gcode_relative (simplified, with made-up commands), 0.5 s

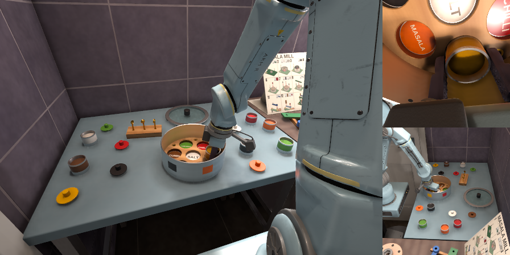R 396 8 37, 5 13 -99, 90 -44 -1, 47. Camera 17 188 402, 81 -24 -53, -28 -96 0

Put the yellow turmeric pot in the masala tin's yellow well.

G91 G1 X0.1 Y-0.1 Z-0.3 A0.0 B0.0 C0.0 S62.0
